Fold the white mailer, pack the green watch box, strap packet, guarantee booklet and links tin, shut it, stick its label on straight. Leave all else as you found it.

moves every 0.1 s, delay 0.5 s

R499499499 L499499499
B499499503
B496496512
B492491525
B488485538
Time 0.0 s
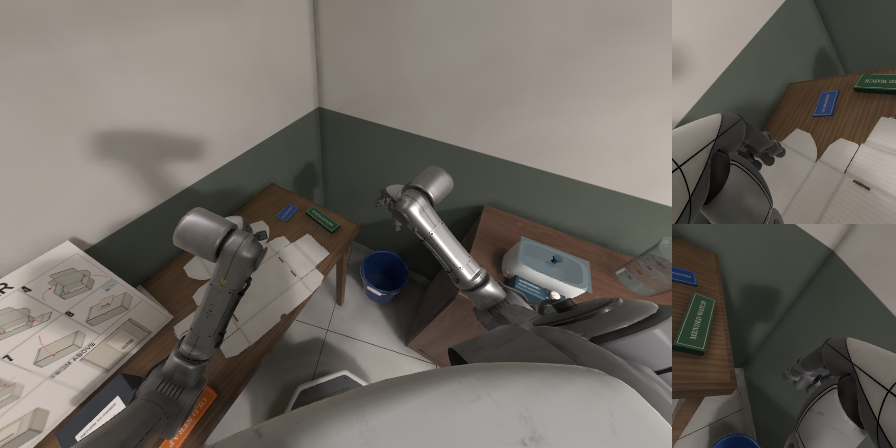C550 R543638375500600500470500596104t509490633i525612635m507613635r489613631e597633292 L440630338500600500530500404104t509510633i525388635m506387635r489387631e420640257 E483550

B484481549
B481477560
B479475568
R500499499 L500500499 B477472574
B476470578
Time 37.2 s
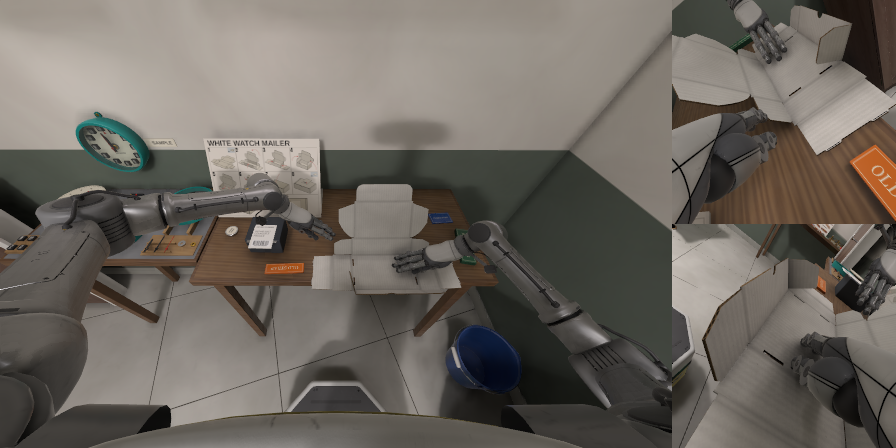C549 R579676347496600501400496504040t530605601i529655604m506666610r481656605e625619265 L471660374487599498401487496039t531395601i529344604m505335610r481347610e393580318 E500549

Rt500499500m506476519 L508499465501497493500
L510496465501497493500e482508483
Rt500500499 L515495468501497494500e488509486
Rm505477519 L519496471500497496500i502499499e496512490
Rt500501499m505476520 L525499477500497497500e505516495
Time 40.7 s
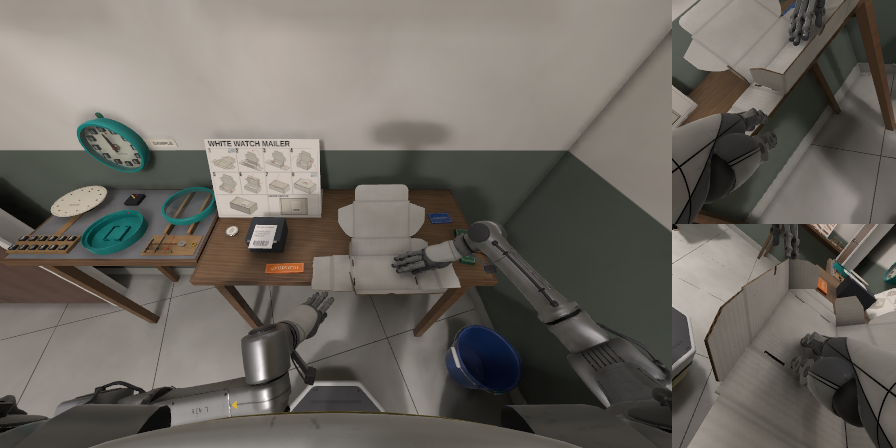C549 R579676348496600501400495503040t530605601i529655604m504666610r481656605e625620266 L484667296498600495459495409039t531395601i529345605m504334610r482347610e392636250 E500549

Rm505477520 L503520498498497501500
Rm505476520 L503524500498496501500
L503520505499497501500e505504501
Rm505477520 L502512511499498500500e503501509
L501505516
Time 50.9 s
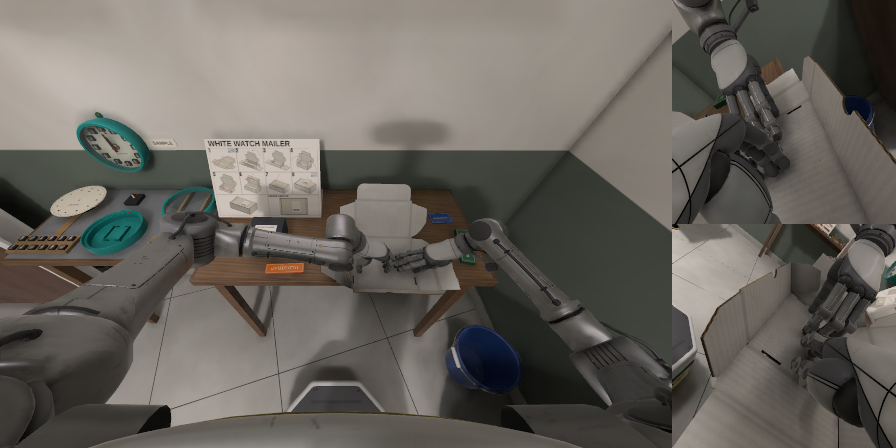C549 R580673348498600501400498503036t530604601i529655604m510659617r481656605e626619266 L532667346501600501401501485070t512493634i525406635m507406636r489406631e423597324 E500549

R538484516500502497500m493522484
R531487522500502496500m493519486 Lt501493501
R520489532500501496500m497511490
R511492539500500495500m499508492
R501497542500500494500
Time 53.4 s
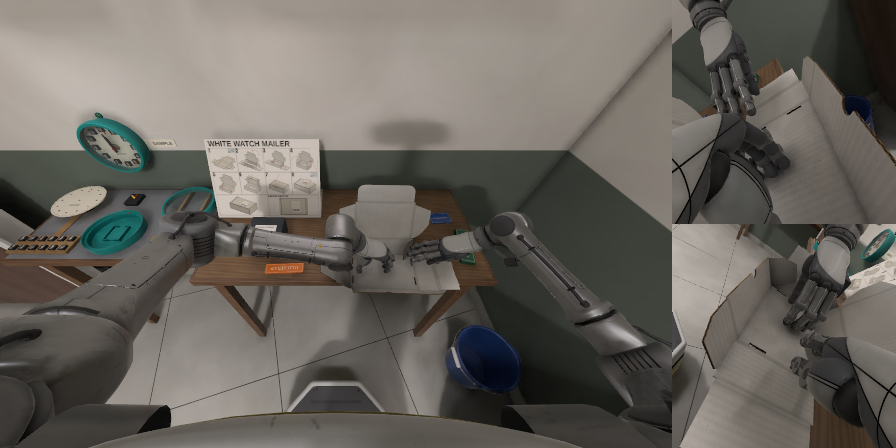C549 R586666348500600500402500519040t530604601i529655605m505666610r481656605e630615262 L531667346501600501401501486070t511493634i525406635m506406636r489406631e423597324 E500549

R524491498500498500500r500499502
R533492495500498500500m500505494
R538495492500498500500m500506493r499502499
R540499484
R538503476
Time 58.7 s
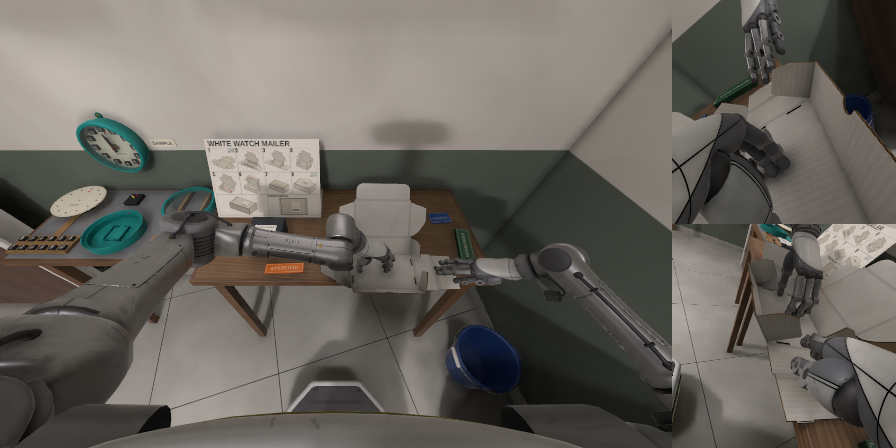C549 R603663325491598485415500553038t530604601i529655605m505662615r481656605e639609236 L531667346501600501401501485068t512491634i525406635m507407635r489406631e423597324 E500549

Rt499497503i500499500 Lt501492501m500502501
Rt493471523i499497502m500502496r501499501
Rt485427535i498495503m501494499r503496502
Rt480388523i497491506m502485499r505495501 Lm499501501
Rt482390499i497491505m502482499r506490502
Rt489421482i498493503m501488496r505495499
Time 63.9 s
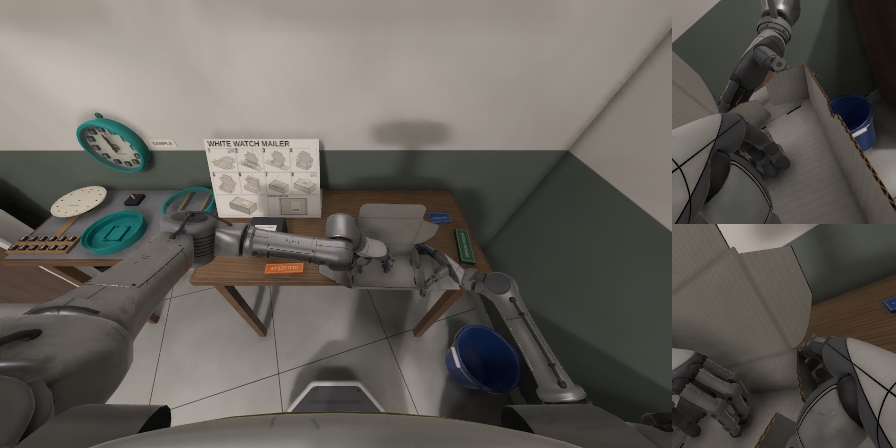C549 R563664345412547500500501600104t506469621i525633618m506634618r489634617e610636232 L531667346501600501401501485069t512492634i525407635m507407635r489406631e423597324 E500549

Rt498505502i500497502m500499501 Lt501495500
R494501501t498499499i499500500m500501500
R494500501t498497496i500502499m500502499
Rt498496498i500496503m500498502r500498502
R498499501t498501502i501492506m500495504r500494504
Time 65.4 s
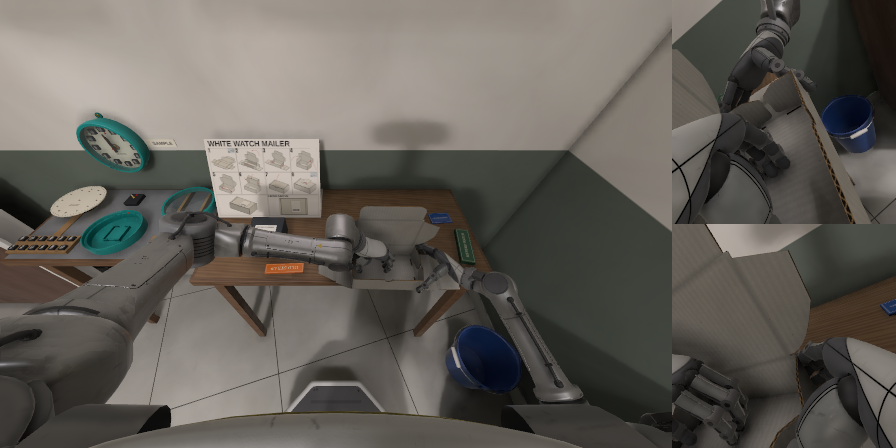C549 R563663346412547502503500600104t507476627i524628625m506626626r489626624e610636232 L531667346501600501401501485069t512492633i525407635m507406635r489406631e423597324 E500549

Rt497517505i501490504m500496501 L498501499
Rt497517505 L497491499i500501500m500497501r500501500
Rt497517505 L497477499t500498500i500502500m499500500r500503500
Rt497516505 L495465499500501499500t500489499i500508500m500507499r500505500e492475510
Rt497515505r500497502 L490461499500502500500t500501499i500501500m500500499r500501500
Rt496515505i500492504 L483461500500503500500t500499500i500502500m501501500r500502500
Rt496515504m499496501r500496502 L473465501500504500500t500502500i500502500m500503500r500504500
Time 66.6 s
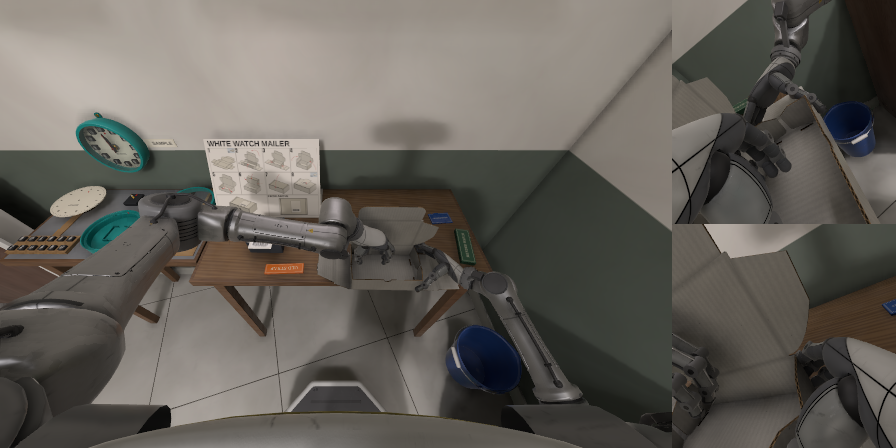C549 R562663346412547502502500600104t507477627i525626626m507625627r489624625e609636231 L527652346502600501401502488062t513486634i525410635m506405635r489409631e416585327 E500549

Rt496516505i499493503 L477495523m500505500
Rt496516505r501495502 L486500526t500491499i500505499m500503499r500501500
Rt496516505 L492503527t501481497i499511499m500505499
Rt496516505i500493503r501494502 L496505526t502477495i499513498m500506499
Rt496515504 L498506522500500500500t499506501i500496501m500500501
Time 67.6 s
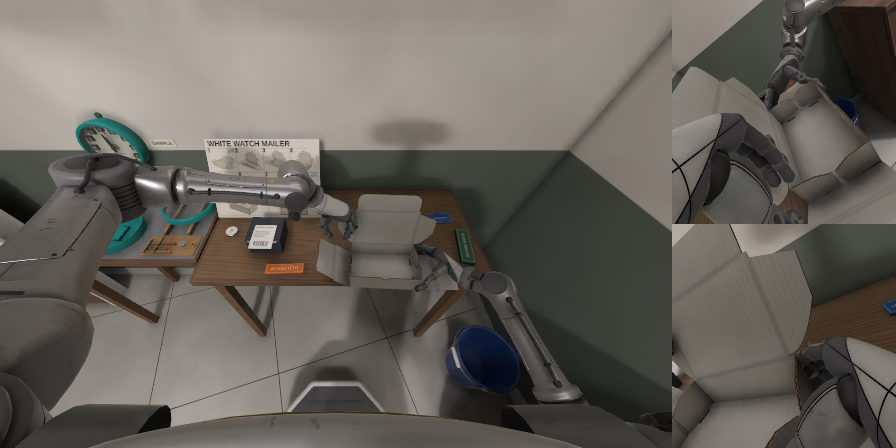C549 R563663346412547503503500600104t507479628i524626626m506625627r489623626e610636231 L501640362500600500400500499025t516465632i524428634m506421634r489417631e400565326 E500549

hold
hold
L495495488
L490492476
L483490467
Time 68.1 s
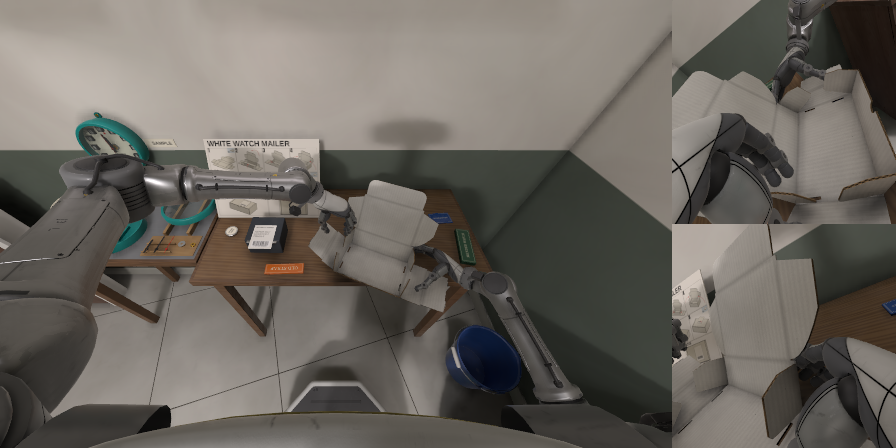C549 R563663346412547502502500600104t507478627i524624627m506625628r489625624e610636231 L501641366500600500400500498044t514479634i525419636m506419636r489418631e402566327 E500549

L477491464500500498500
Ri501500500 L472495467499500495500
L470500473499501491500
L469504480499502485500
L469506487499502481500
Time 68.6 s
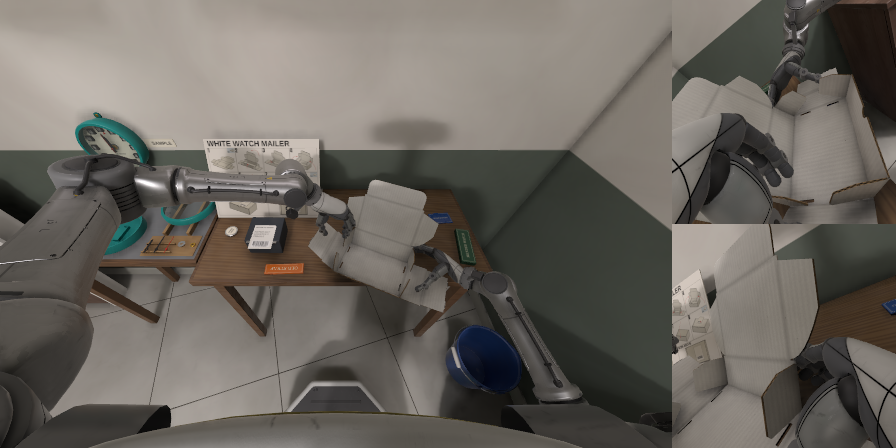C549 R563663346412547502502500600104t507478627i524624627m506625628r489625624e609636231 L499640361500600500400500498044t514479634i525419636m506419636r489418631e398565325 E500549

L472507492499501479500
L478507495500501480500
L485506497500501485500
L491504498500501491500
Ri500501501 L496501499
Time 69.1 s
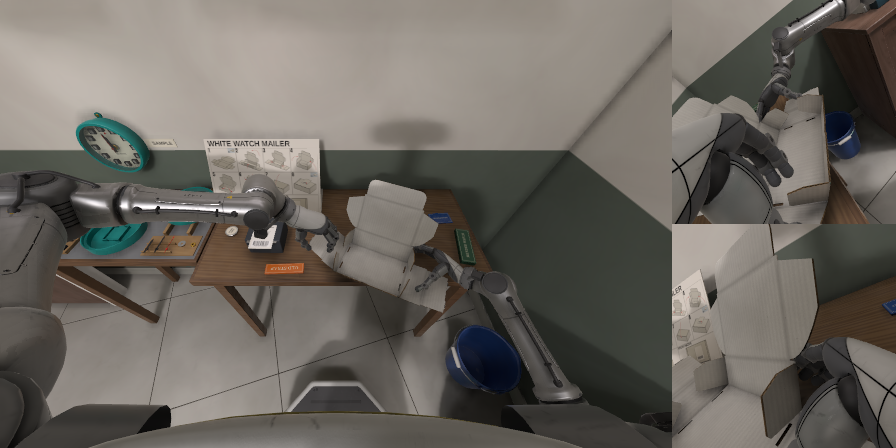C549 R563663346412547502502500600104t507478627i525624627m506625628r489625624e610636231 L486638347513599500401513500044t514479634i525419636m506419636r489418631e379566312 E500549

L499500499500500499500
hold
Ri500499500
hold
Ri500500499
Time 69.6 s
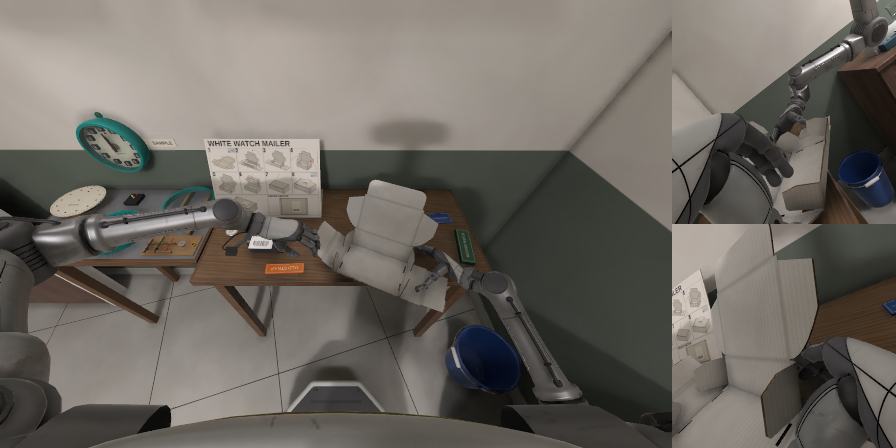C549 R563663346412547502502500600104t507478627i525624627m506625628r489625624e610636231 L477641344542591500409542502045t514479634i525419636m506419636r489418631e369578297 E500549

Ri500500499
L500498498
hold
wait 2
R509497496500499499500t500497499i500503498m500503498r500502498 L508501495495492496500t500499500i500502500m500501500r500502500e500500500
R519495492m500502498 L517503490490483492500t500498500m500502500e500499500
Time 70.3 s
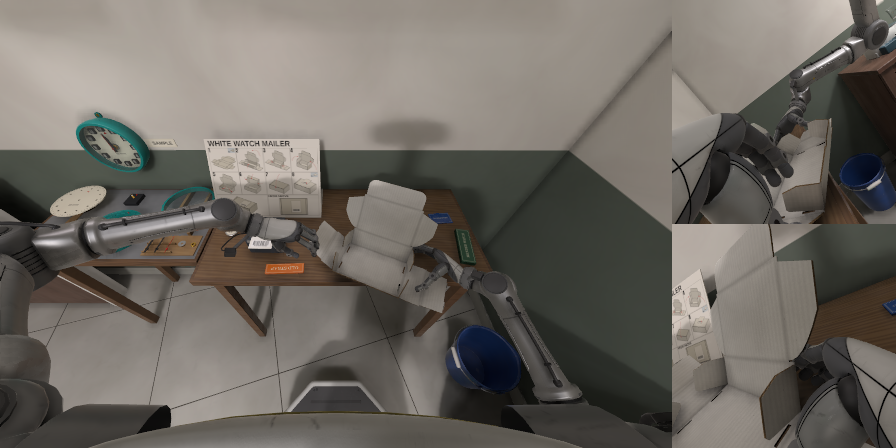C549 R563663346412547502502500600104t507478627i525624628m506625628r489625624e610636231 L477641344542591500409542501045t514479634i525419636m506419636r489418631e368578297 E500549

R524495492501497497500t499494498i500505497m500505496r500505496 L523505487487478490500t500496500r500503500
R524495495501495496500t500498499i500501499m500501498r500502499 L525506485487477490500t501489498i500506499m500503499r500503500
R524496498501492494500t499495498i500504497m500504497r500504497 L525506485487477489500t500498500i500503500m500503500r500503500e519463535
R525497500502490492500t500497499i500502499m500502499r500502499 L523506487487476489500t500494499i500505499m500503499r500503500e525475534
R525497501502489491500t500495496i500505496m500505496r500505496 L522509487486476489500t501486497i499509498m500506499e523498524
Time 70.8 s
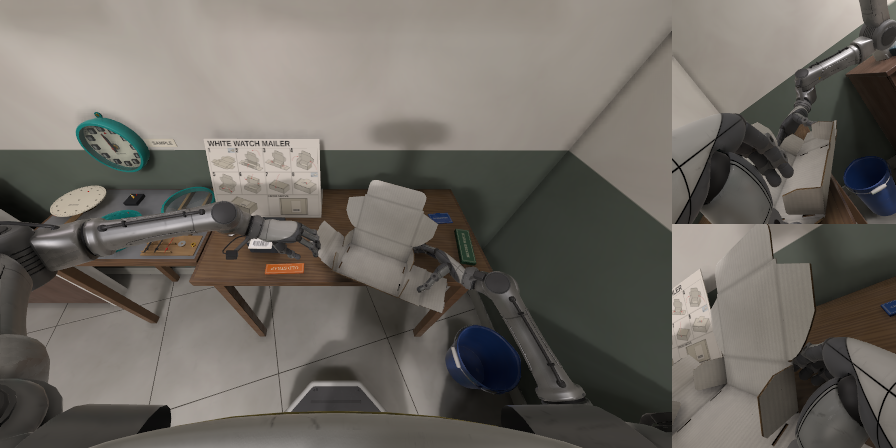C549 R567663344412548501501500600104t507476626i525626626m506627627r489627623e612635230 L481642342547588498412547488043t514479634i524420636m506420636r489419631e368577296 E500549

R524496501502489491500t500497497i500502498m500502498r500502498 L521509485487477490500t500500501i500502500m500502500r500503500e521515516
R523496501502489490500t500496495i500504496m500505496r500504496 L520508485488479491500t499501500e517524509
R524496501502489490500t500500498i500501499m500501499r500501499 L518507488490482493500t499496499i500503500m500503500
R524496501502489490500t500497496i500504496m500504496r500504496 L513504491493487494500t499504501i501499501m500501501
R523497502502489491500t500500499i500501499m500501499r500501499 L508503494495492496500t499504501
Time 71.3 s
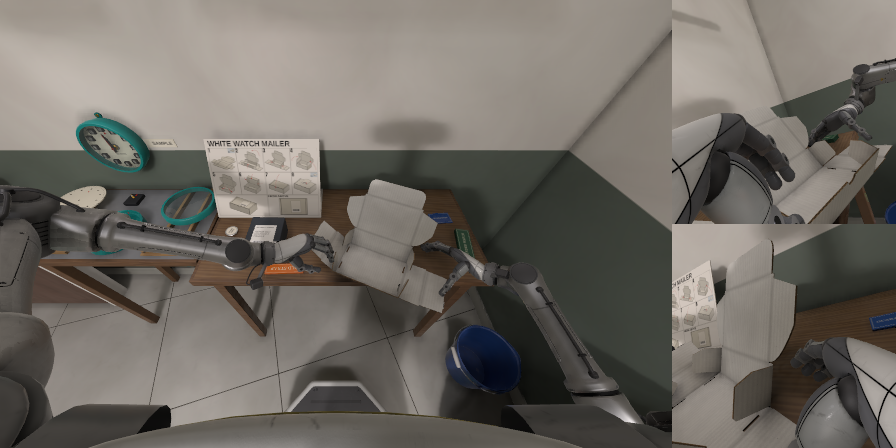C549 R578662343418556492489498599104t506471625i525630623m506631624r489631620e620630233 L492645337562578501434553447031t515472633i524425635m506424635r489423631e374567307 E500549

R520497501501490491500t500495496i500505496m500504496r500504496 L503500497498496498500
R517497501501491492500t499494496i500507494m500507494r500507494 Lm500499500
R512497500501494494500i500507494r500507494 L499499499
R508498500501496496500
Rt500499499
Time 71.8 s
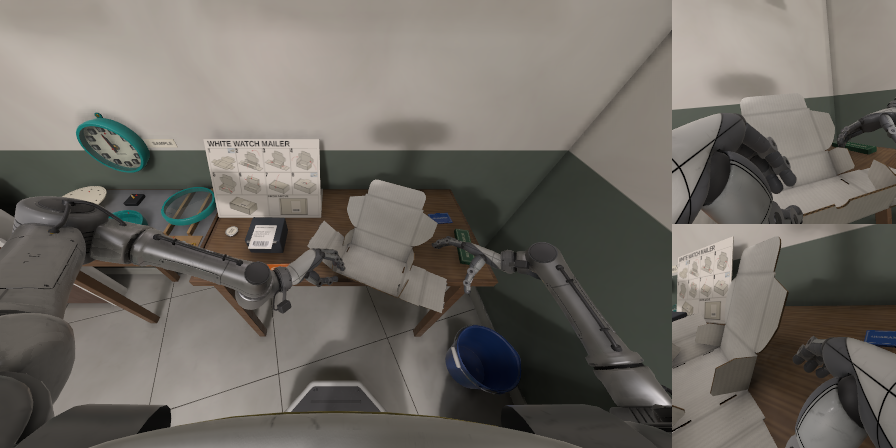C549 R591661344431570480469498595104t506467619i525635619m506635619r489636615e628622242 L501648331571570508462548421023t516468633i525429635m506427635r489426631e382577312 E500549

Rm500500499r500500499
hold
hold
hold
hold
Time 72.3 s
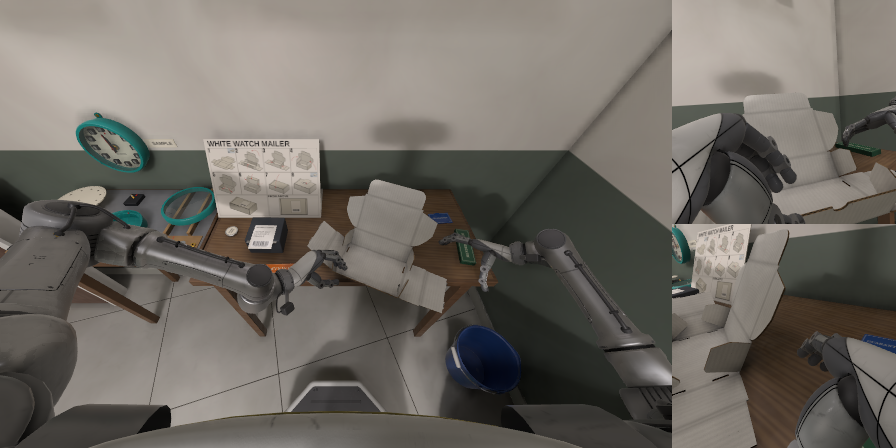C549 R599661344442577473458500591104t506461615i525642612m506643613r488643609e633616249 L502648331572569509464548420030t515472634i525427636m506426636r489426631e383579312 E500549

R499498498
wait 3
L505505500t500499500m500501499r500501500
L511511501i500501499
L514514502i500501500m500501500
L513514502t500499500i500502499m500501500r500502500
L513514501t500497499m500500501
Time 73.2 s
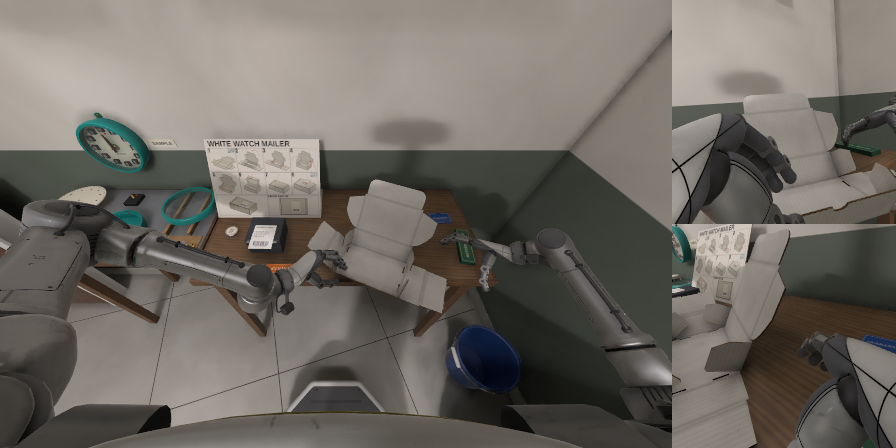C549 R599660344442577473458500591104t506461615i525643612m506642612r488643608e633616249 L502648331571569509464548420030t515472634i525427636m506426636r489426631e383579312 E500549

L512514501t501492499i499505499m500502500r500502500
L511512501t500501500i500499500m500499500
L510510501t500496499i500501500m500502499
L507507500t499503501i500499501m500501500
L504504499t500496500i500502500m500502500
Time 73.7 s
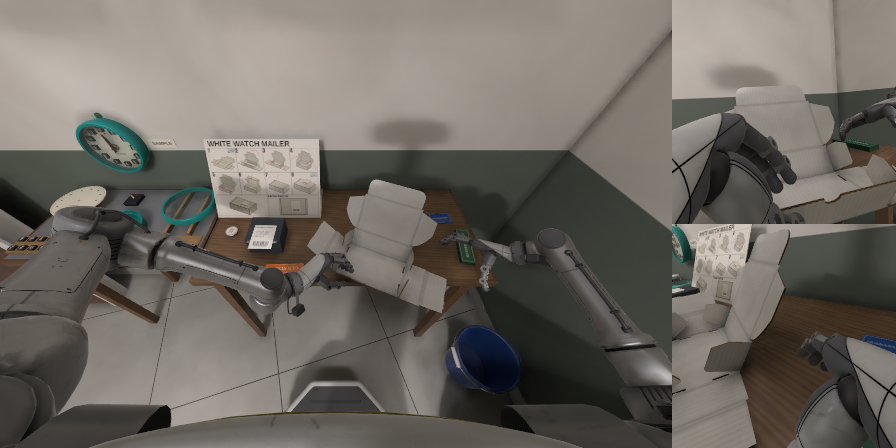C549 R599660344442577473458500591104t506461615i525643612m506643612r488643608e633616248 L509655332572569509464548420026t515471634i525429635m506428635r489428631e390586314 E500549

L501502500t500491498i499505499m500503499
Lt500501500i500499500m500501500
L499499499m500499501
Lt499504502i501499501m500500501r500502500
Lt500498501i500504500m500504500r500505500
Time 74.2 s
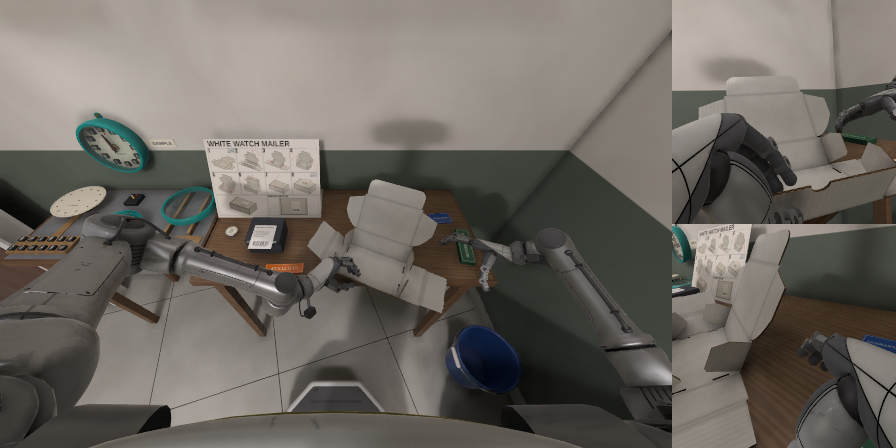C549 R599660344442577473458500591104t506461615i525643612m506642612r488643608e633616248 L514660333572569509464548420022t516468634i525430635m506429635r489429631e395591315 E500549

Lm500506499r500505500
Lt501495500i500505500m500505500r500505500
Lt501495500i500504500m500505500r500505500
Li500504500m500504500r500505500
Lt501496500i500505500m500505500r500505500
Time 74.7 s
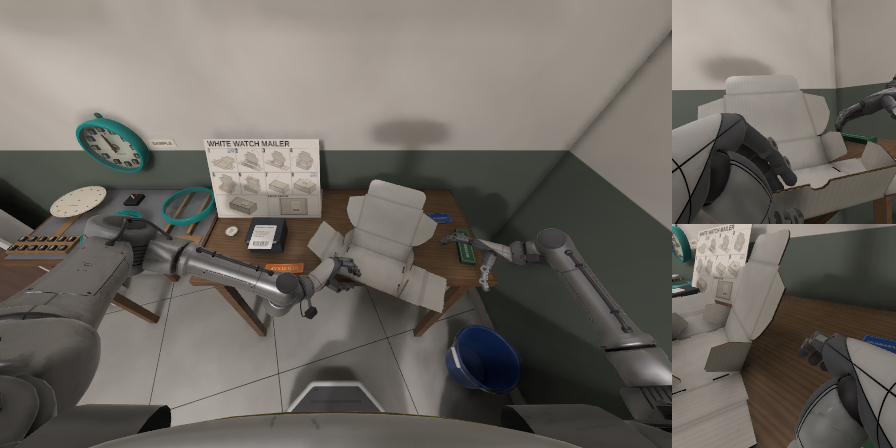C549 R599660344442577473458500591104t506461615i525643612m506642612r488643608e633616249 L514660333572569509464548420021t516468634i525430635m506430636r489430631e395591315 E500549

Lt501496500i500504500m500505500r500505500
Lt501496500i500505500m500505500r500505500
Lt501495500i500505500m500505500r500505500
Lt500497499i500501500m500501500r500505500
Lt501490496i499503498m500502498r500502499
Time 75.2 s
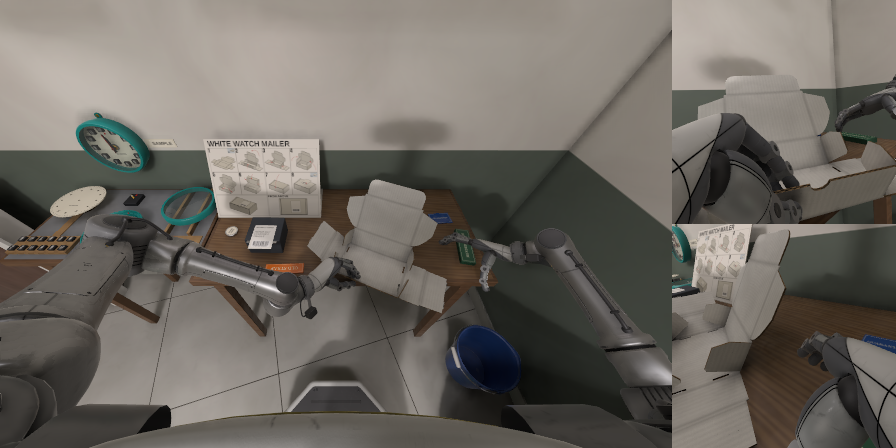C549 R599660344442577473458500591104t506461615i525643612m506643612r488643608e633616249 L514660333571569509464548420006t517460634i525438635m506439635r489439631e395591315 E500549

Lt502483493i498506496m500503497r500504498
Lt502482493i498507497
Lt502483494i499508497m500505498
Lt501484494
Lt501484494
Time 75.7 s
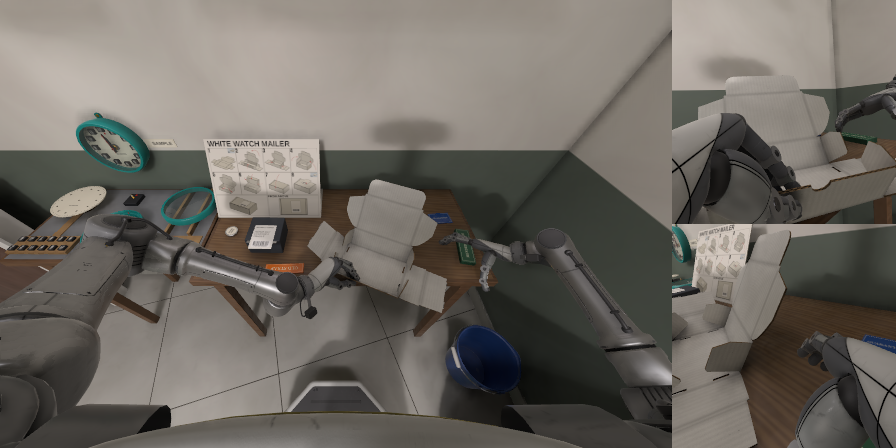C549 R599660344442577473458500591104t506461615i525643612m506642612r488643608e633616249 L514660333572569509464548420000t517459635i525442636m506442636r489443632e395591315 E500549

Lt501484494
Lt501484494i498507497
Lt501484494
Lt501484494
Lt501484494
L498499499t501484494
Lt501484494
Lt501484494
Lt501484494
Lt501484494
L504499497500497500500t501484494
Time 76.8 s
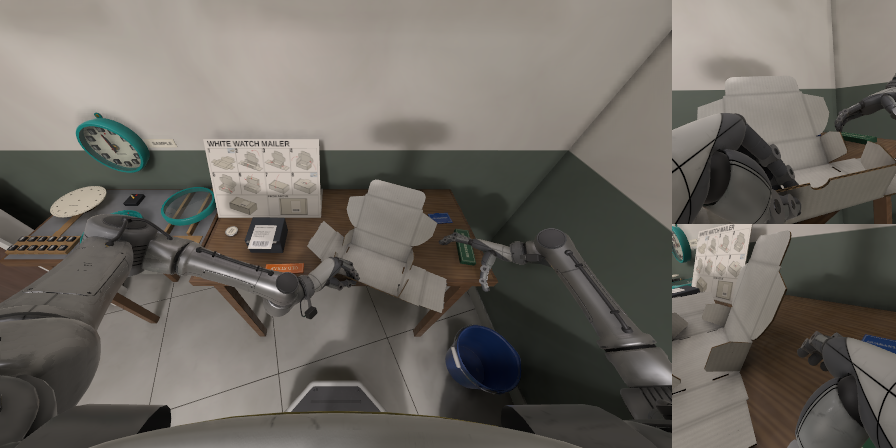C549 R599660344442577473458500591104t506461615i525643612m506642612r488643608e633616249 L514660333571569509464548420000t517457634i525443635m507442635r489443632e395591315 E500549

L512499492500491499500t501484494
L519500488500487499500t501484494
L521500487500485500500t501484494r500504498
L521499486500485500500t501484494
L521499486500485500500t501484494
L520499487500486500500t501484494
L518499489500487500500t501484494
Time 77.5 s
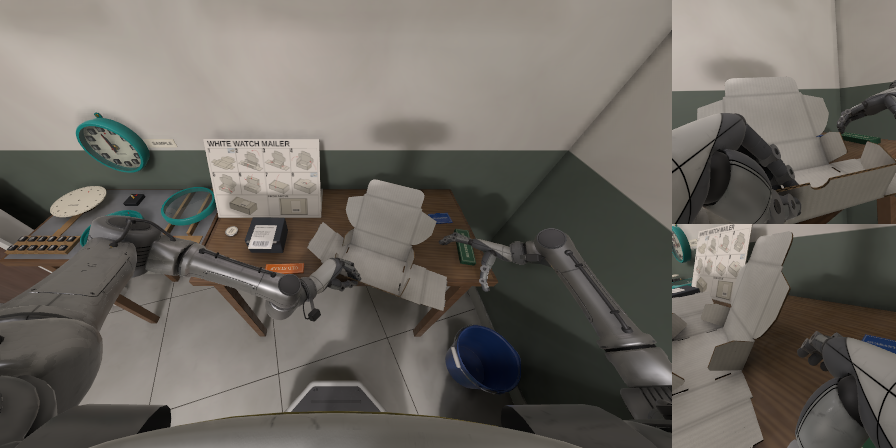C549 R599660344442577473458500591104t506461615i525643612m506642612r488643608e633616248 L516660332571569513468548418000t517457634i525443635m507443635r489443632e397593315 E500549

L513499491500490500500t501484494
R499499499 L509499494500493500500t501484494r500503499
L504500496t501484494
Lt501484494
Lt501484494
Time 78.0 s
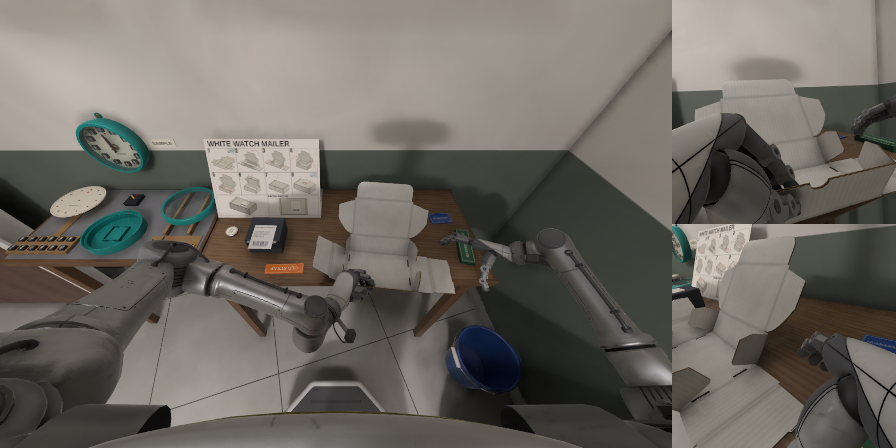C549 R599660344442577473458500591104t506461615i525643612m506642612r488643608e633616249 L527660326565569532492548412000t517457634i525442635m507443635r489444631e414612310 E500549

Lt501484494
Lt500484494
L500499500t500484494
L501499500500502499500t500484494
L501499500500503499500t500484494i499507498
L499499500500502500500t500484494
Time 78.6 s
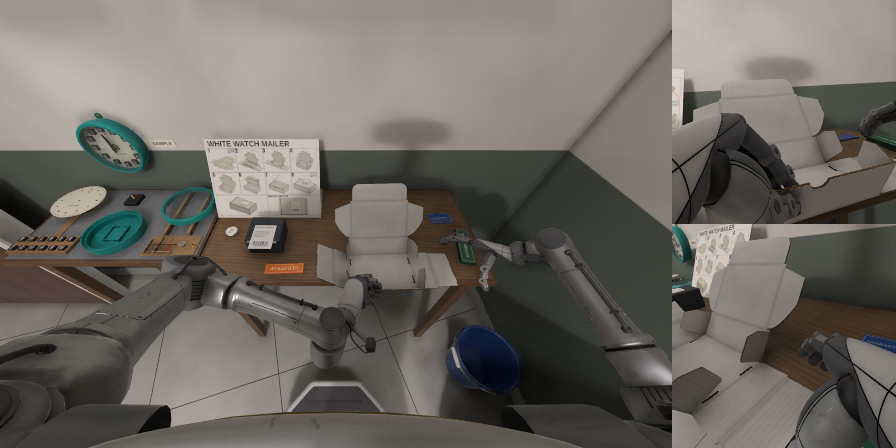C549 R598661344442577473458500591104t506461615i525643612m506642612r488643608e632616249 L531661325562570537499548412000t517457634i525442635m507443635r489444631e418616308 E500549

L499499500t500484494
Lt500484494
Lt500484494m499504498
L499499499500502500500t500484494
L499499500500504500500t500484494
L498499500500504500500t500484494
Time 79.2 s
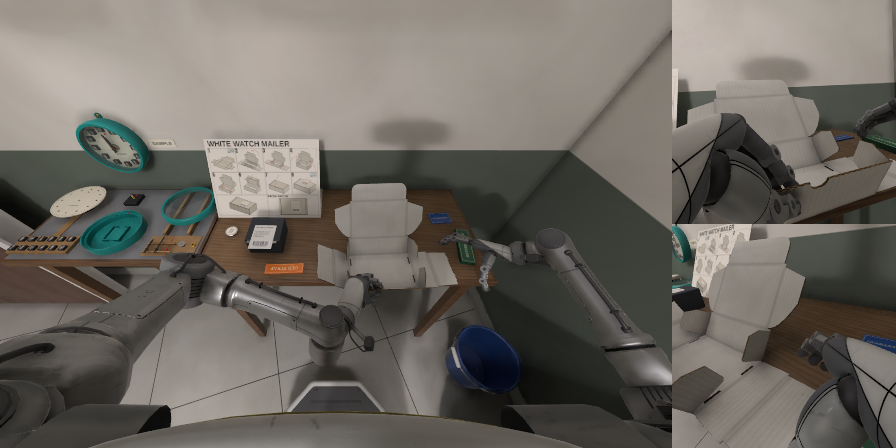C549 R598661344442577473458500591104t506461615i525643612m506642612r488643608e632616249 L531660325563569535497548412000t517457634i525442635m507443635r489444631e417615309 E500549

Lt500484494i498508497
Lt500484494
Lt500484494
Lt500484494
Lt500492497i500504498m500502499r500501500
Lt500501500i501500500m500501500r500501500
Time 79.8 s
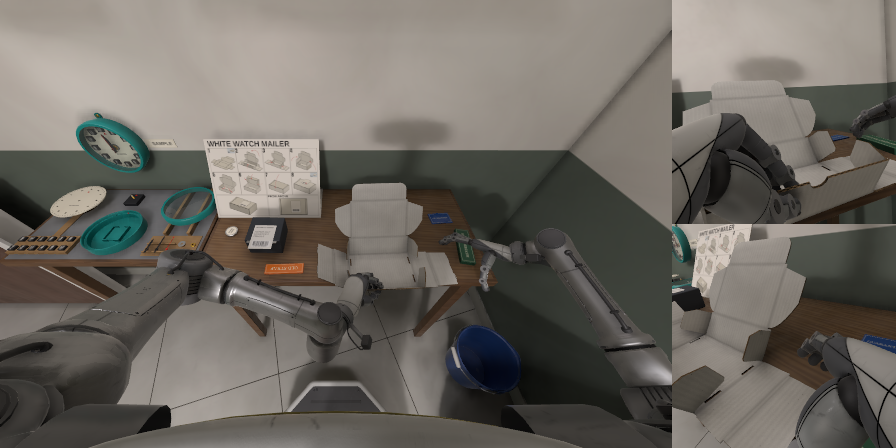C549 R598661344442577473458500591104t506461615i525643612m506642612r488643608e632616249 L531660325564570533493548412000t517457634i525442636m506443635r489445631e416613310 E500549

Li500499500m500499500r500499500
hold
Lt500500499i499499500m500498500r500498500
Li500498500m500498500r500498500
Lt499504500i500494500m500495500r500494500
Lt499509500i500491500m500491500r500490500
Lt498511500i500489500m500489500r500487500
Lt499508500i500493500m500491500r500489500
hold
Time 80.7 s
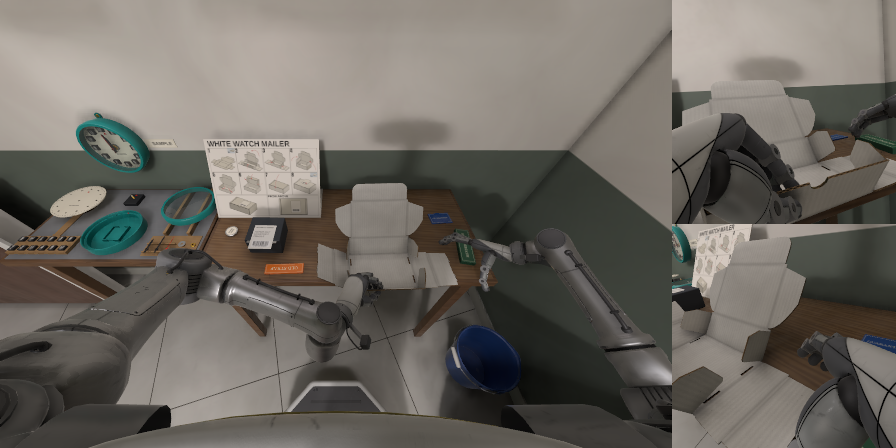C549 R599661344442577473458500591104t506461615i525643612m506642612r488643608e632616249 L531660325564570532493548412002t517459634i524440636m506442635r489444631e416613311 E500549

hold
L496495497i500499500
L489486492499497499500m500499500e494496502
L484479489498495500500t500501500i500499500r500499500
L482477488498494500500
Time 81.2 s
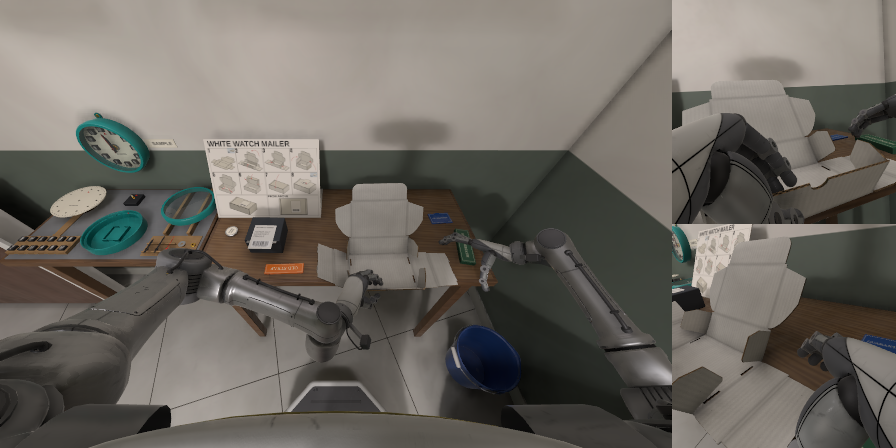C549 R599661344442577473458500591104t506461615i525643612m506642612r488643608e632616249 L531660325564570532493547412023t515469634i524429635m506430635r489430631e416613310 E500549

L483478489499495500500t500502500i500499500m500499500r500498500
L485480489499495500500
L488484492499496500500
L492490494
L496495496499499500500
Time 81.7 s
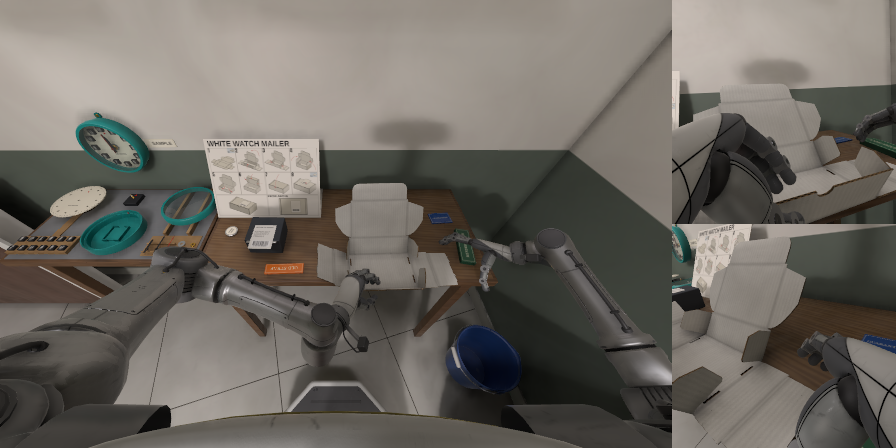C549 R598660344442577473458500591104t506461615i525643612m506643612r488643608e633616249 L527654322563570534497546411027t515471634i524428635m506428635r488427631e413611311 E500549

L498498498
hold
L499499499
hold
L500498499501500499500
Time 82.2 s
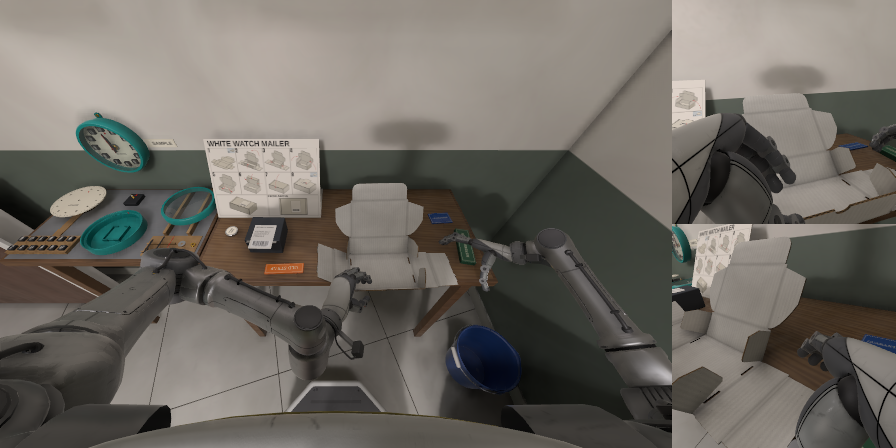C549 R599660344442577473458500591104t506461615i525643612m506643612r488643608e633616249 L521647318561571536502544410030t515473634i524427636m506427635r488426631e410611310 E500549

L503495501502501497500
L509490503503503494500
L516484506505506491500
L523477507507509487500
L528470507509512484500e501496503
L531463504510515482500e501496503
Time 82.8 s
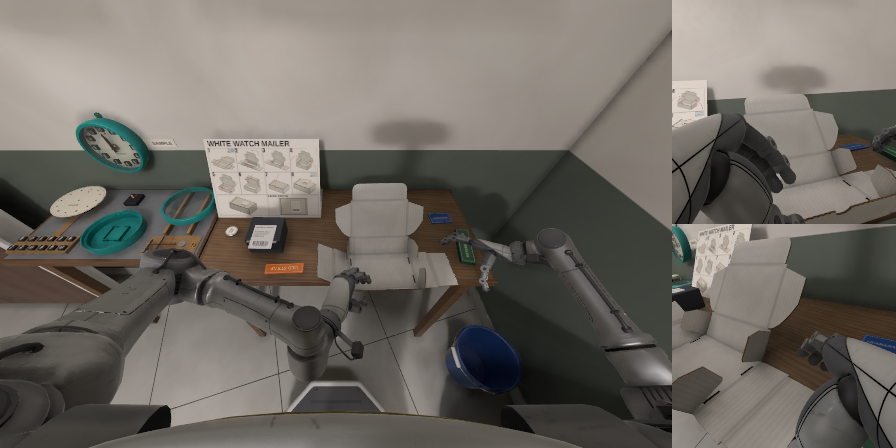C549 R599660344442577473458500591104t506461615i525643612m506642612r488643608e633616249 L521646318561570537503544410030t515473634i524427636m506427635r488426631e410611309 E500549

L532459500512519481500e501495504
L533457495514523482500e501494506
L531458488515527484500e501493506
L528464482515530488500e501493506
L524472477516533494500e502493506
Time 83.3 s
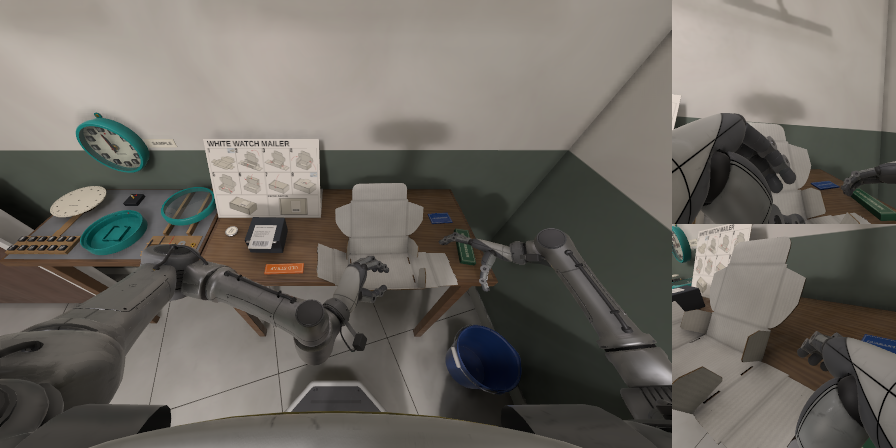C549 R599660344442577473458500591104t506461615i525643612m506642612r488643608e632616249 L533635321579552533500553416030t515473634i524427636m506427635r488426631e411610311 E500549

L519484475517533500500e502493506
L513497476517532507500e503492506
L507510481517529514500e503492506
L501522489516525521500e503493506
L495531500516520526500e503493506
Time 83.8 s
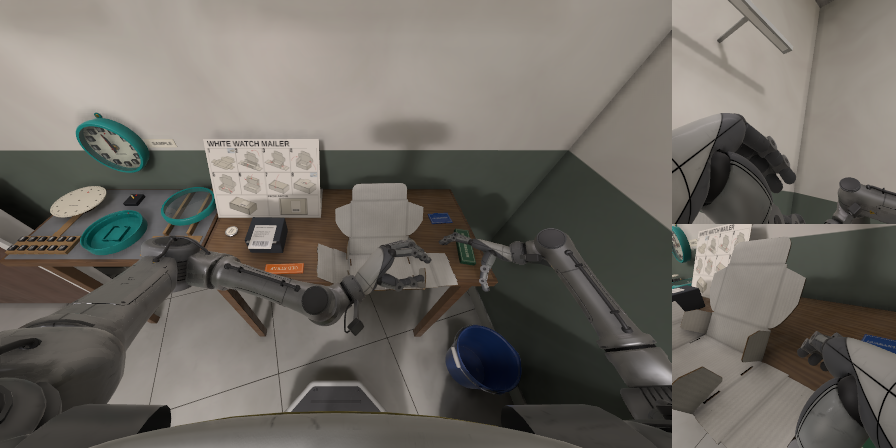C549 R598660344442577473458500591104t506461615i525643612m506643612r488643608e632616249 L551612314597524496479576439030t515473634i524427636m506427635r488425631e412605315 E500549

L489536512516514530500e503492506
L484537524516507532500e504492506
L480534534515501532500e504490507
L476530542514497531500e504490507
L474524545513493528500e504492506
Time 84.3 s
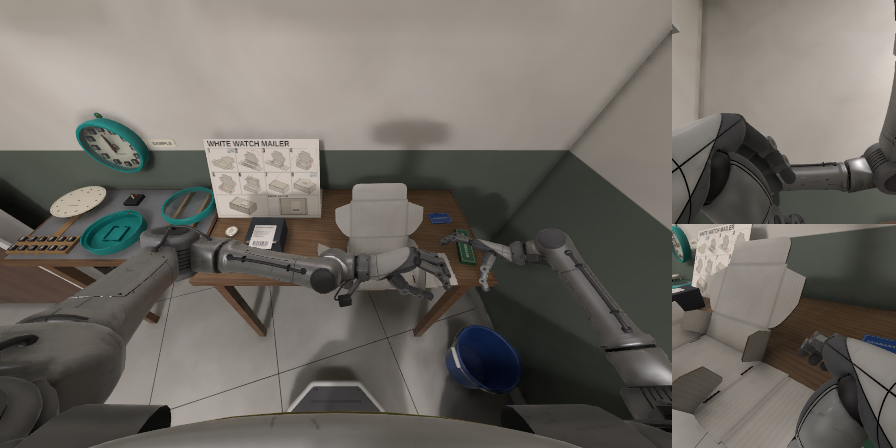C549 R598660344442577473458500591104t506461615i525643612m506643612r488643608e632616248 L554621305575555463436575482030t515473634i524427636m506427635r488425631e414601318 E500549

L473517545512490525500e503493505
L473510542512489522500e503493505
L476505537510489518500e504495504
L480503530508490514500e504496503
L484500522506492510500e503496503
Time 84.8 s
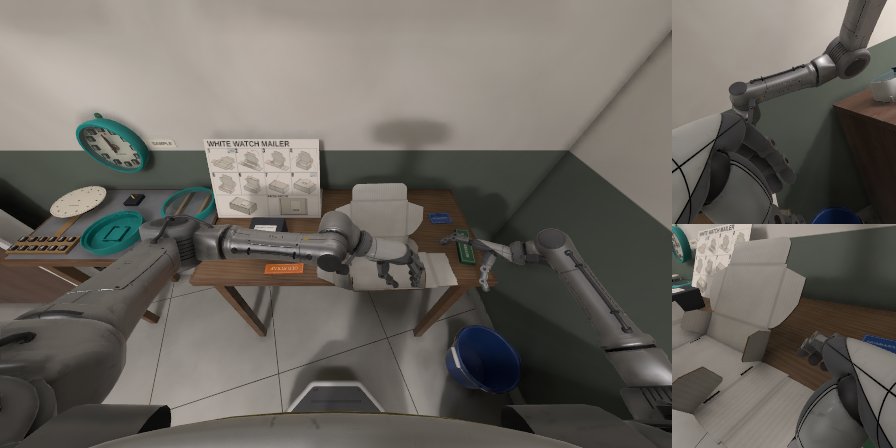C549 R598661344442577473458500591104t506461615i525643612m506643612r488643608e632616248 L543639322536591477407536497030t515473634i524427636m506427635r488425631e415598321 E500549

L489499513505495507500e503498502
L495499505
hold
hold
hold
